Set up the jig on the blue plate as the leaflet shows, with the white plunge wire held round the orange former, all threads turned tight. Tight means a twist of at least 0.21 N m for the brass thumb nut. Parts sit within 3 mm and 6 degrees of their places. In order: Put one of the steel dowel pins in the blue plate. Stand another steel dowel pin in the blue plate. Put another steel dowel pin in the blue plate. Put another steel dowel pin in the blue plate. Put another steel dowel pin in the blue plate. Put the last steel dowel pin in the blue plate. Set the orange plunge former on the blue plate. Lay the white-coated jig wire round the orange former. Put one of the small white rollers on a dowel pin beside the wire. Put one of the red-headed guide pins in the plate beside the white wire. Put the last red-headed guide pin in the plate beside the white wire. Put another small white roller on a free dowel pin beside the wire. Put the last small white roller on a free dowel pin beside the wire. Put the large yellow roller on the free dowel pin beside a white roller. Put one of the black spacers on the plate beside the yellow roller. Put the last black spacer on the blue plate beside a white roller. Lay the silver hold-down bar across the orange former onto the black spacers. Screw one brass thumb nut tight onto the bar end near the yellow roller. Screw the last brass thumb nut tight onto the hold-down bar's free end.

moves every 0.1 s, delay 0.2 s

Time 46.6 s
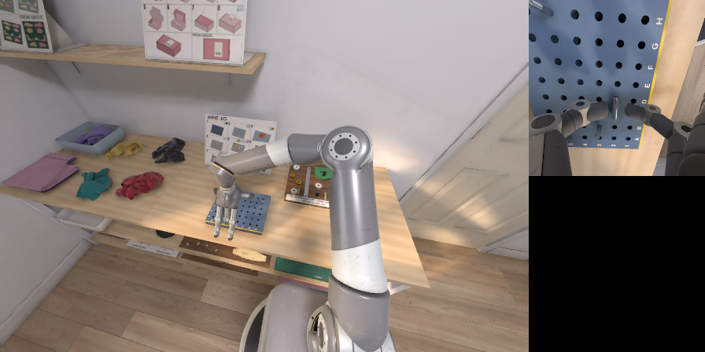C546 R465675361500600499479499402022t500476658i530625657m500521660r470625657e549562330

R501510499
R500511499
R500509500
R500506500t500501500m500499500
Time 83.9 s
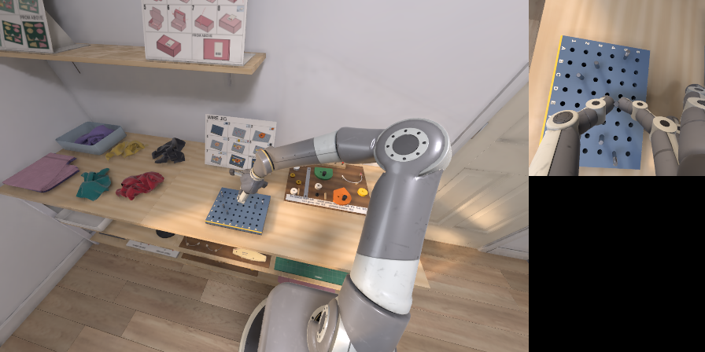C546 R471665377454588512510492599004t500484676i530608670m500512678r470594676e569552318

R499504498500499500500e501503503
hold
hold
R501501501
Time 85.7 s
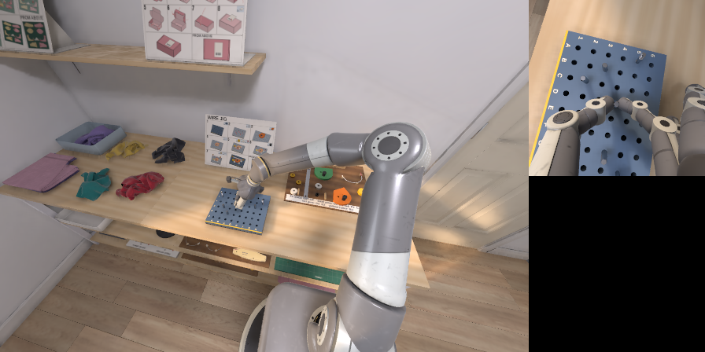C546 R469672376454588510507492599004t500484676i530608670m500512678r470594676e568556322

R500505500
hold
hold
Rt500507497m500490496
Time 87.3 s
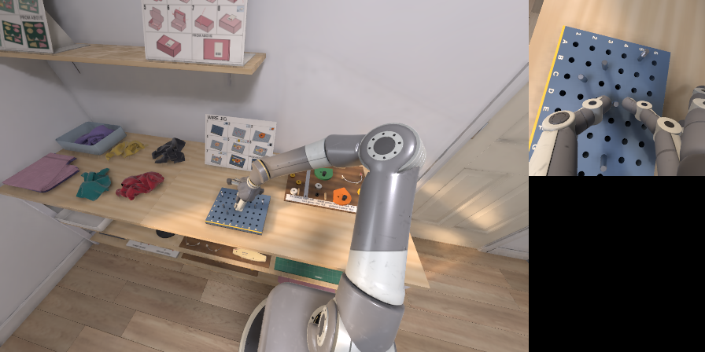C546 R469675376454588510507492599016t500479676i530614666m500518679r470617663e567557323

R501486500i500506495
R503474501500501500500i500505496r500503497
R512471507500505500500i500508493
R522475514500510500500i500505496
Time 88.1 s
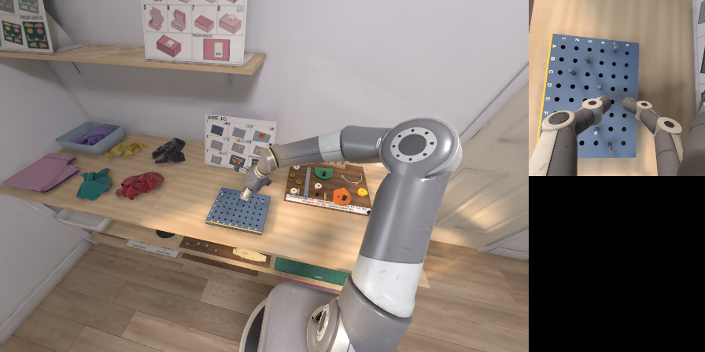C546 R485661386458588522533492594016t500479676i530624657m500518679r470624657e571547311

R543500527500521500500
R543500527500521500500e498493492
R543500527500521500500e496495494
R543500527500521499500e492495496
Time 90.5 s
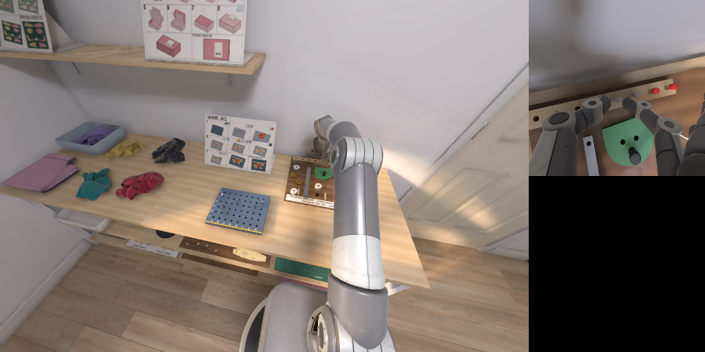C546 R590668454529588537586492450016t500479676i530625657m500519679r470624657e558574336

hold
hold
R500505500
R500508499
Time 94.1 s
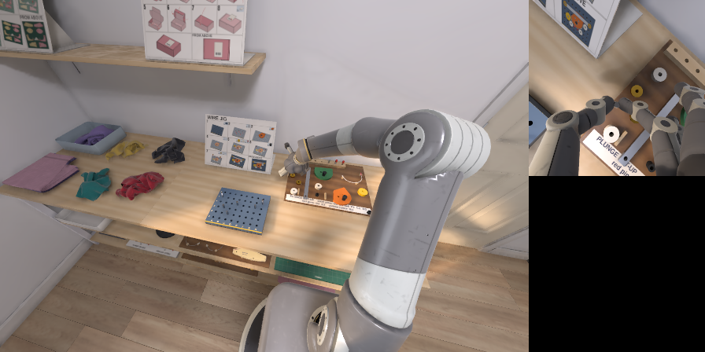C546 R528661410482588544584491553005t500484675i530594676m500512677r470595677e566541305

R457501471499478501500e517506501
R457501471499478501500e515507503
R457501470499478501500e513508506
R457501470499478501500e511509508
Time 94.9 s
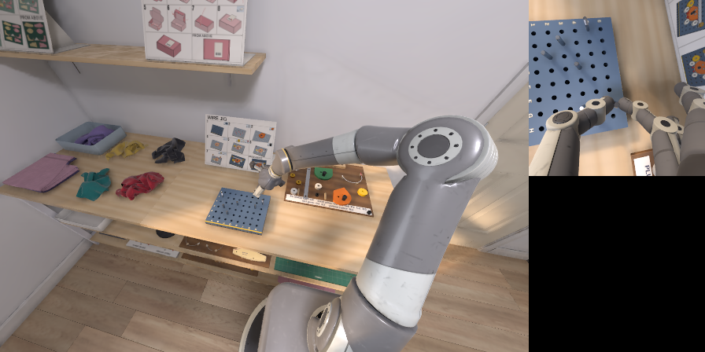C546 R489662383458588522532491594005t500484675i530594676m500512677r470595677e574545308

R473515482499486501500
R484520489499492500500
R493514495
R498504498500499501500
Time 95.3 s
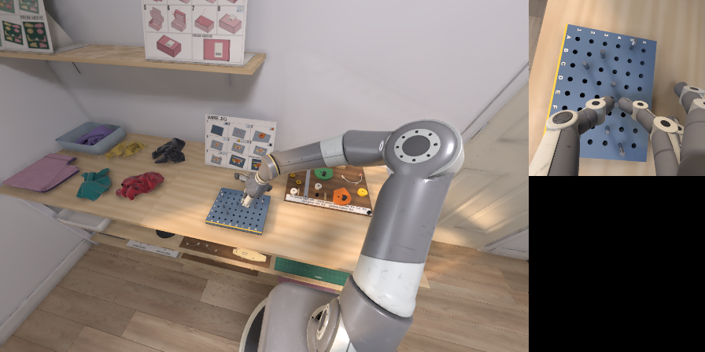C546 R476669374455588512511492599005t500484675i530594676m500512677r470595677e572551315

hold
hold
R500501501
R500501502
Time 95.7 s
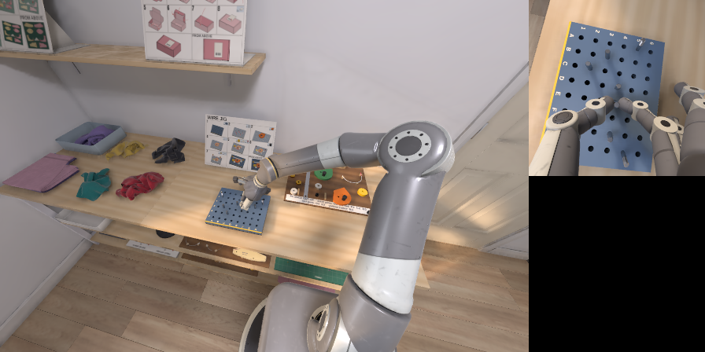C546 R476669374454588512510492599005t500484675i530594676m500512677r470595677e573552316

hold
R500500500
hold
hold
hold
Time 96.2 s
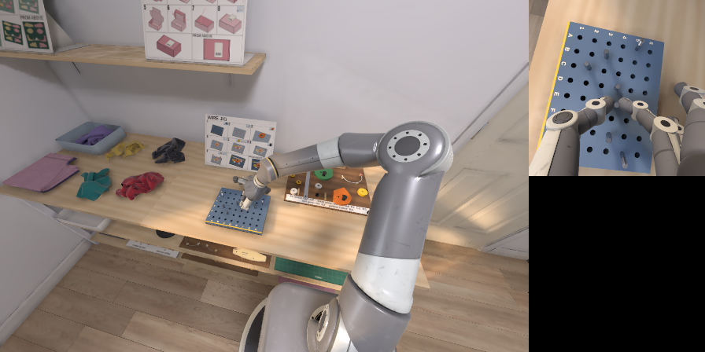C546 R476670374454588512510492599005t500484675i530594676m500512677r470595677e573552317

R500501500
R500502500
R500503500
R500506499
R500508499
R500509500
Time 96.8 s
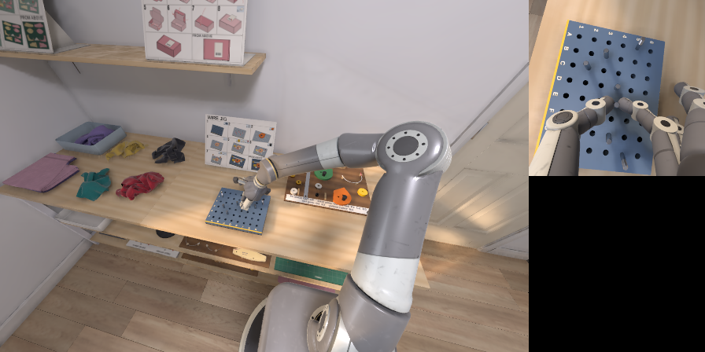C546 R476671374454588512510492599005t500484675i530594676m500512677r470595677e572553317

R500508500
hold
R501501500
hold
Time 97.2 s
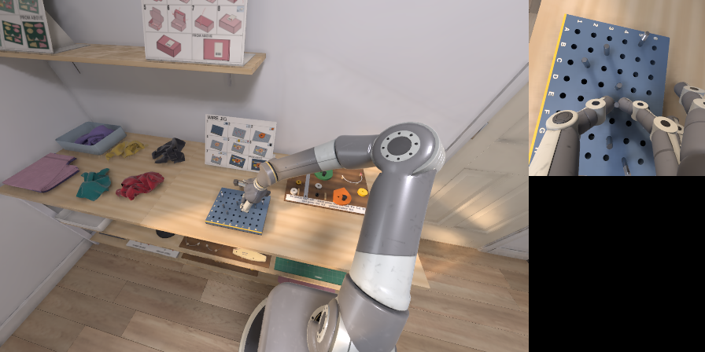C546 R476675374454588512510492599005t500484675i530594676m500512677r470595677e571554319

R500500500
Rt500506498m500490496
Rt500502499m500497499
Rt500499500m500501500
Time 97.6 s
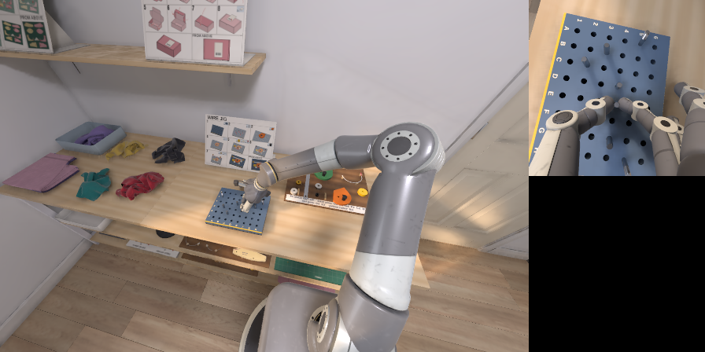C546 R476675374454588512510492599005t500484675i530594676m500512677r470595677e571554319

Rt500498500m500502500
Rt500497500m500503500
Rt500497500
Ri500506498m500503500r500505497
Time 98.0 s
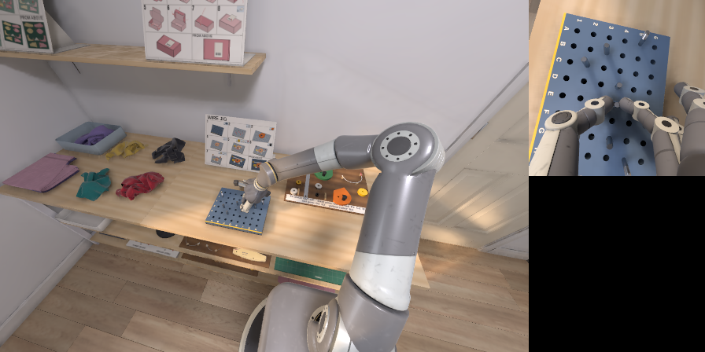C546 R476675374454588512510492599010t500482675i530594676m500514678r470595677e571554319

Ri500518491m500503500r500517491
Ri500520489r500517491
Rt500499500i500518488m500502500r500516490
R500498500i500514490r500512491
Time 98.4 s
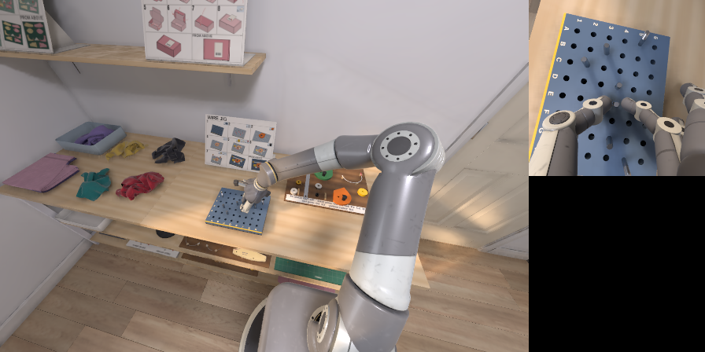C546 R476675374454588512510492599015t500480676i530609669m500518678r470609669e571554319

R500486500i500510492r500511491
R503474501500501500500r500508493
R512471507500506500500
R523475514500511500500r500503498
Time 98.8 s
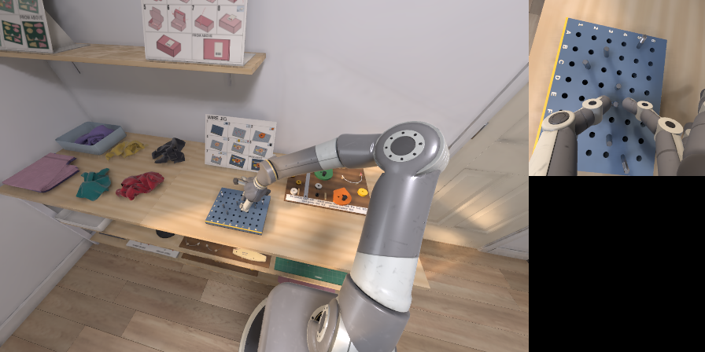C546 R477667375454588513512492599017t500479676i530624658m500519678r470623659e572552316

R532484520500515500500i500501499
R539493523500519500500
R542498526500521500500e503491486
R543499527500521500500
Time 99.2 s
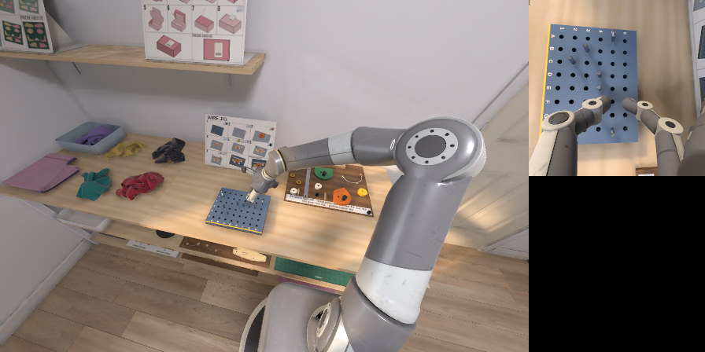C546 R492661384459588524537492593017t500479676i530625657m500519678r470625657e574545307

R544500528500521500500
R543500527500521499500
R543500527500521499500
R543499527500522500500
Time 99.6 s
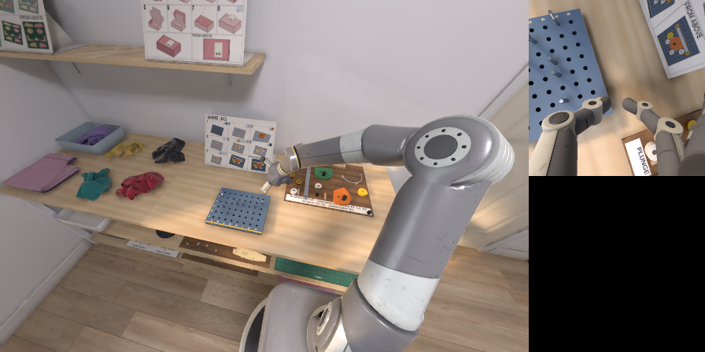C546 R509661395467588534561492579017t500479676i530625657m500519678r470625657e574542303

R543500527501522500500
R543499527501521499500
R543500527500521499500
R543500528500522499500
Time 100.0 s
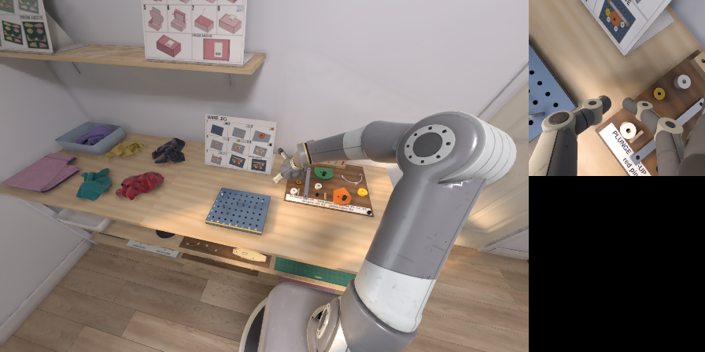C546 R529661407480588543584493554017t500479676i530625657m500519678r470625657e569540303

R542500528501522499500
R542500528501521499500
R543500528500521499500e490509515
R543501528500521499500e490511517
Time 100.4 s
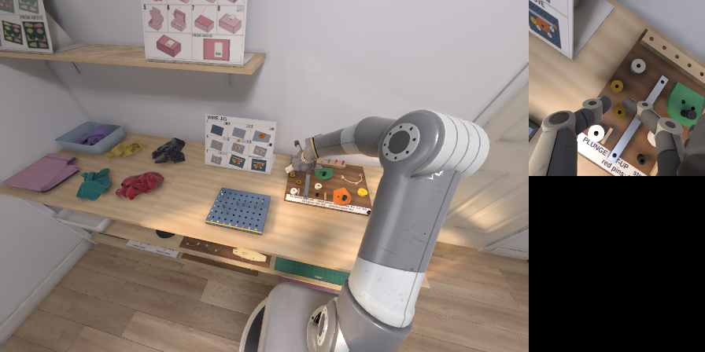C546 R549661420495588547597493524017t500479676i530625657m500519678r470625657e564542308

R543501527500522499500e489513519
R542500528500522499500
R542500528500521499500
R542501528501521499500
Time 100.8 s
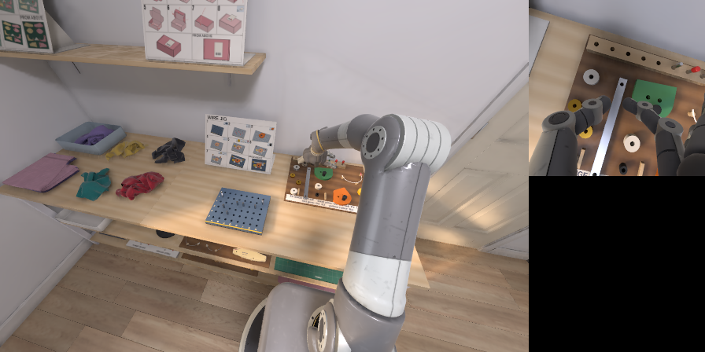C546 R571661434512588545599493487017t500479676i530625657m500519678r470625657e561548316

R543501529501522499500
R542501529500521499500
R540505527500520499500
R535509523500518499500
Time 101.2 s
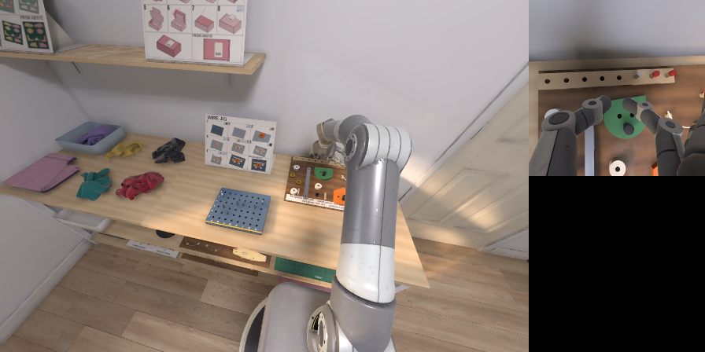C546 R588661445525588540591493459017t500479676i530625657m500519678r470625657e559560328

R524516517501512499500
R513521510501507499500
R506514504
hold
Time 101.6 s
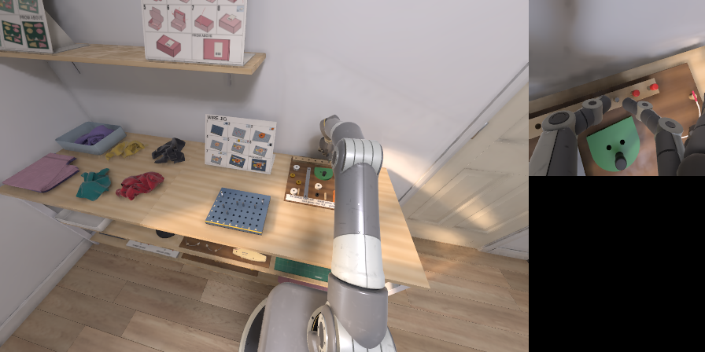C546 R599668452533588534581492442017t500479676i530625657m500519678r470625657e559575337

R500499499
hold
R500501500
R500504500
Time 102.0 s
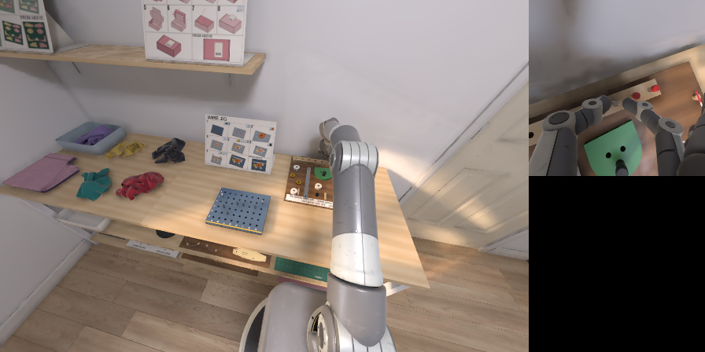C546 R600669452533588534581492442017t500479676i530625657m500519678r470625657e559576337

R500508499
R500510499
R500510499
R500508500
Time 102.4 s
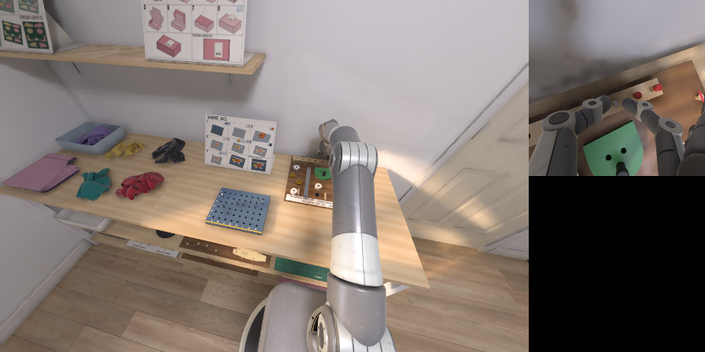C546 R600672452533588534581492442017t500479676i530625657m500519678r470625657e559577338

R500505500t500503500m500497500
R500502500t500504500m500496500
Rt500504500m500496500
Rt500504500m500496500
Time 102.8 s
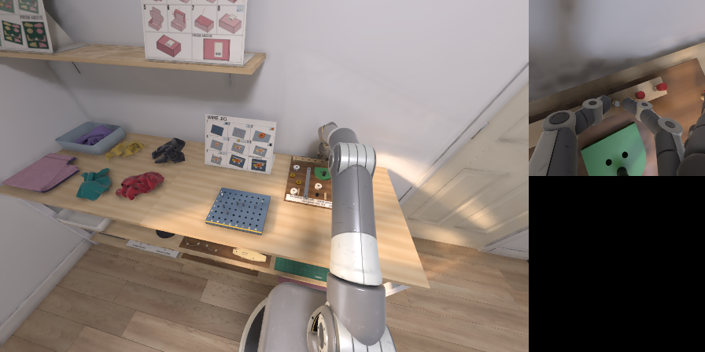C546 R600674452533588534581492442011t500481676i530625657m500516678r470625657e559578338

Rt500504500m500496500
Rt500504500m500496500
Rt500502499i500499501m500496498r500499501
Rt500505497i500493506m500490495r500495504
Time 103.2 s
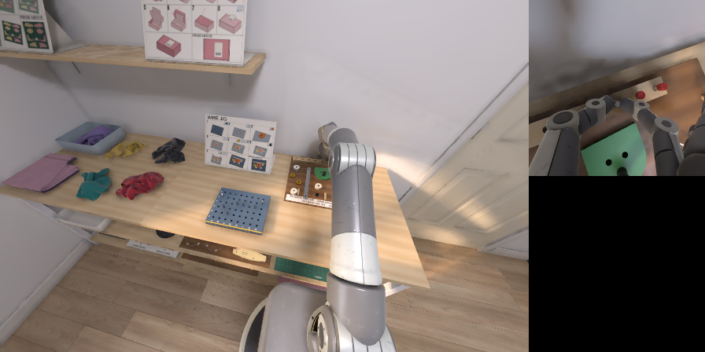C546 R600674452533588534581492442007t500484676i530625657m500514678r470625657e559578338

Rt500508496m500486493r500493506
Ri500492506r500493506
R500497500t500509497i500492506m500488495r500492506
R500486500i500492506r500492506e503494496
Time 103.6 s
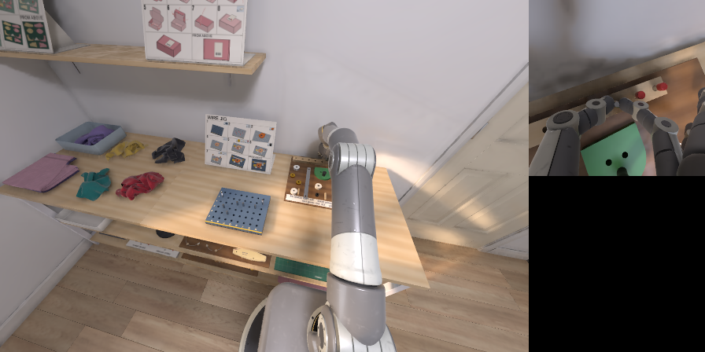C546 R600674452533588534581492442005t500484675i530616664m500512677r470618663e559578338

R499474498500499500500i500492505r500492506e503486493
R491470491500495500500i500492505r500492505e500474486
R480473484500490500500i500492505
R471481477500485500500i500492505m500487495r500497502
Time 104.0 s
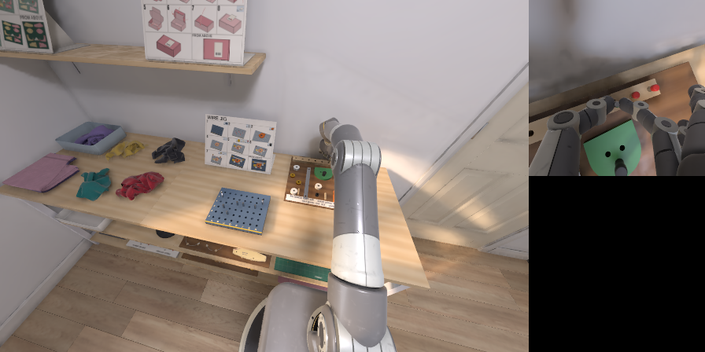C546 R598665451532588535583492444005t500485675i530608670m500513677r470609670e559571335

R465490471499482500500i500492504r500495503
R462496468499480500500
R461498467500480500500i500496502r500498501
R461499467500480501500i500496501r500499500
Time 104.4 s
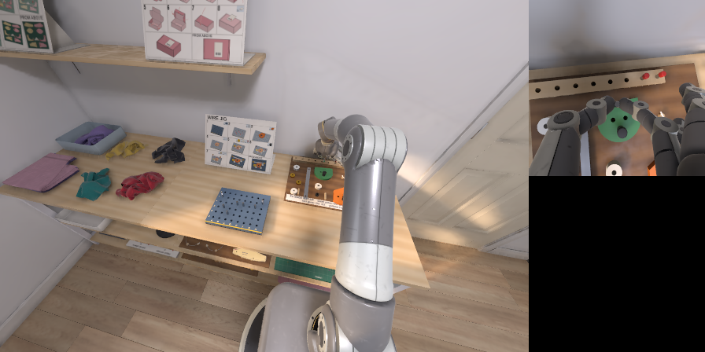C546 R581659437521588543596491472005t500485675i530598675m500513677r470602674e558554322

R460500467499479501500
R461500468499479501500r500498501
R460500468499479501500r500496502
R460500468499479500500e515487478
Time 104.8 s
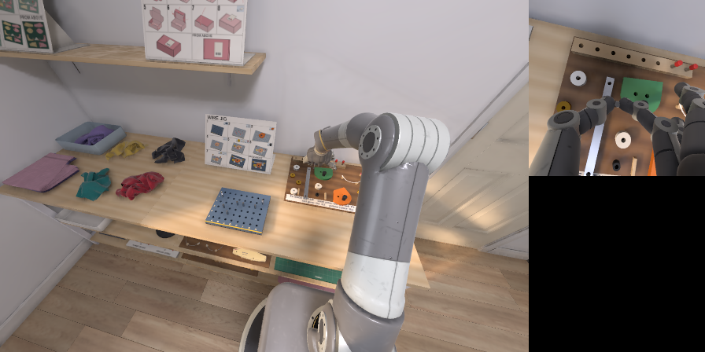C546 R565659424508588548600491499005t500485675i530594676m500513677r470601674e560543310

R461500468499479501500e516490480
R461499468499479501500e515492481
R460499469499479501500r500498501e516494483
R460500469499479501500e517496486
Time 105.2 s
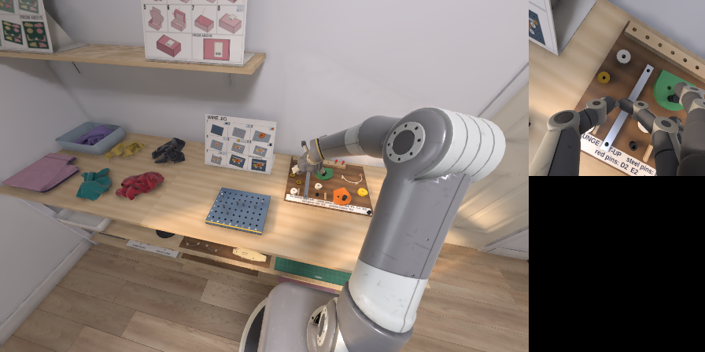C546 R544659408491588547593491535005t500485675i530594676m500513677r470598675e564537300

R461500469499479501500
R461499469499479501500
R460499469499479501500
R460500470499479501500
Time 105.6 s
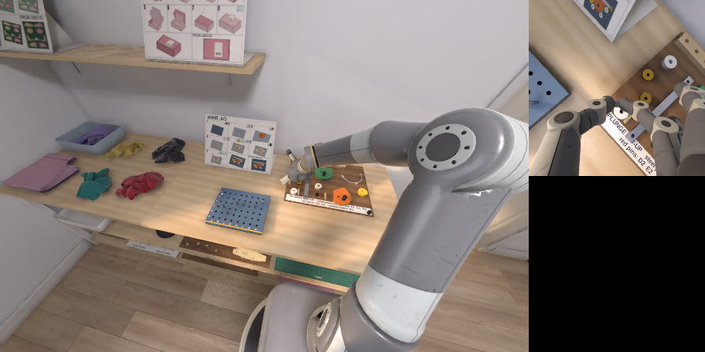C546 R527659394477588541577491563005t500485675i530594676m500513677r470596676e570535294

R460500470499479501500
R460499469499479501500
R460499469500479501500e516508504
R460499470500479501500e515509508
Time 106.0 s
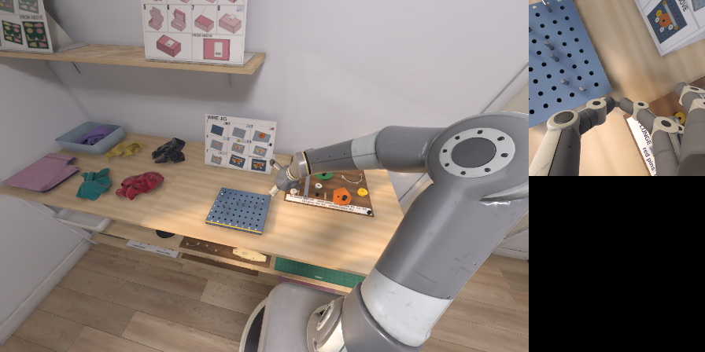C546 R511659381467588533557491582005t500485675i530594676m500513677r470596676e574536292

R460500470499479501500e511510511
R460501471499479501500e507510513
R462503472499480501500e504511516
R467509475499483501500e501512519
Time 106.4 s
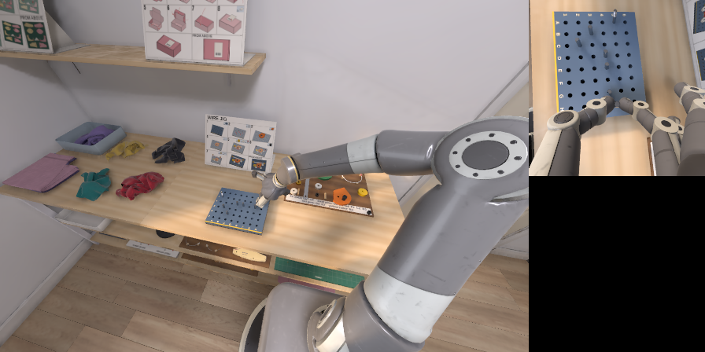C546 R493659367458588521528491596005t500485675i530594676m500513677r470596676e578539296

R473515479499486501500e498513522
R483521487500491500500e496512521
R493523495500496500500e495510517
R499515498
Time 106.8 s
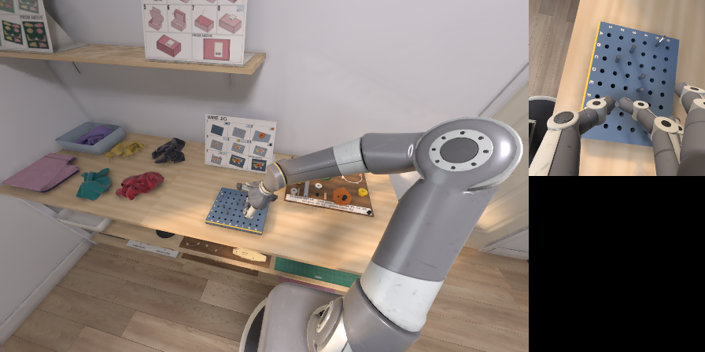C546 R480667358454588510506492599005t500485675i530594676m500513677r470596676e576544305

hold
hold
R500500500
hold
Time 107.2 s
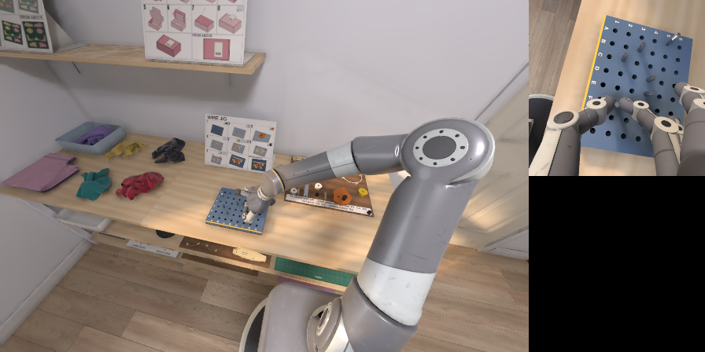C546 R480669358454588510506492599005t500485675i530594676m500513677r470596676e575545307

R500501500
hold
R499501501
hold
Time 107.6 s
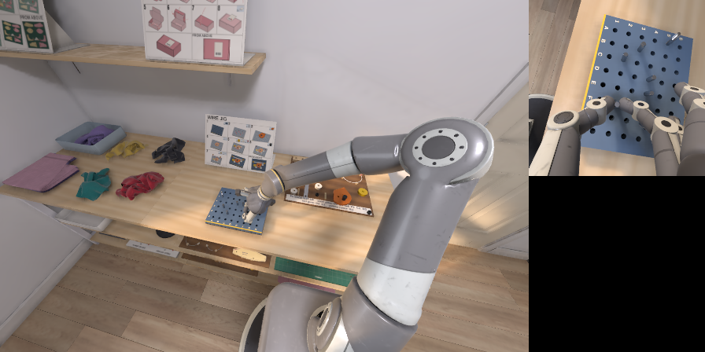C546 R480669358454588510506492599005t500485675i530594676m500513677r470596676e575545307

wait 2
R501500499
hold
R500501499
R500503500
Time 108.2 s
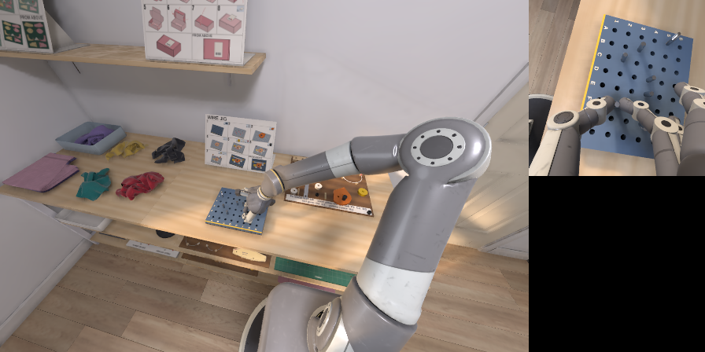C546 R480670358454588510506492599005t500485675i530594676m500513677r470596676e575546308

R500506500
R500508500
R500509500
R500508500
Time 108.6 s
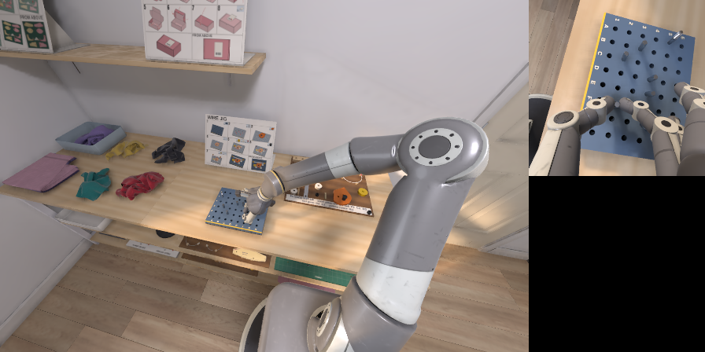C546 R480672358454588510506492599005t500485675i530594676m500513677r470596676e574546309

hold
R501501500
hold
R500500500
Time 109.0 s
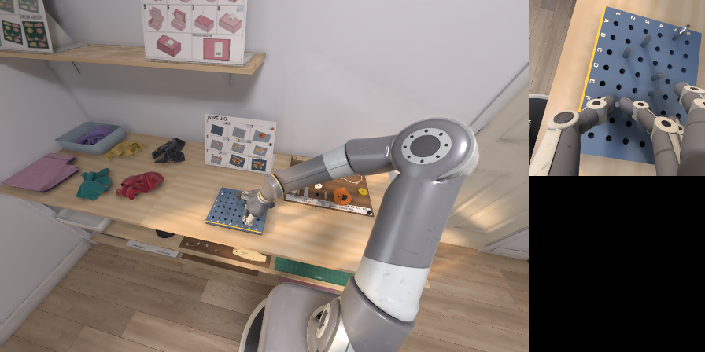C546 R480674358454588510506492599005t500485675i530594676m500513677r470596676e574547310

Rt500506497m500491496
Rt500502499m500497499
Rt500499500m500501500
Rt500498500m500502500
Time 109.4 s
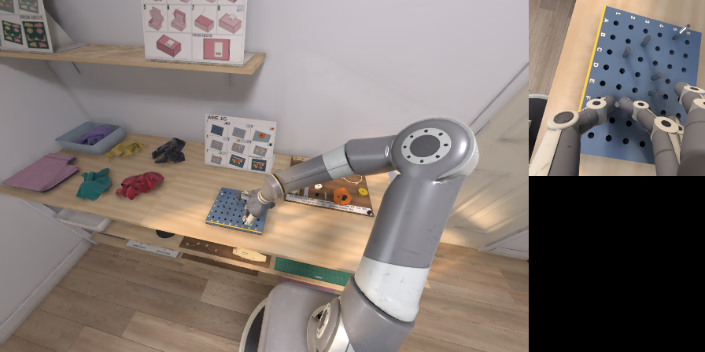C546 R480674358454588510506492599005t500485675i530594676m500513677r470596676e574547310

Rt500497500m500503500
Rt500497500
Rt500497500i500506498m500502500r500505497
Ri500518491m500502500r500516491
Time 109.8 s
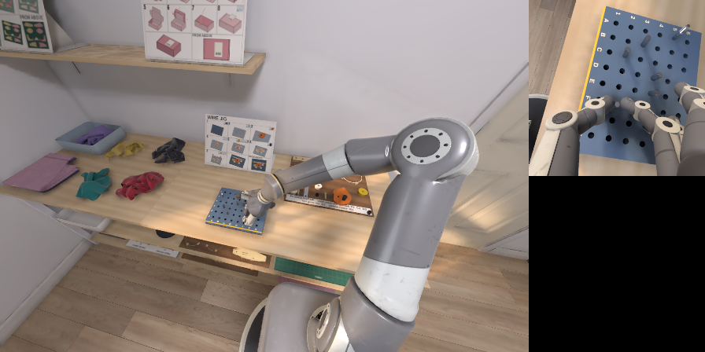C546 R480674358454588510506492599010t500482675i530594676m500516678r470596676e574547310

Rt500498500i500518490r500520487
Ri500516490m500502500r500516489
R500498500i500514490r500513490
R502486500500501500500i500511492r500509493
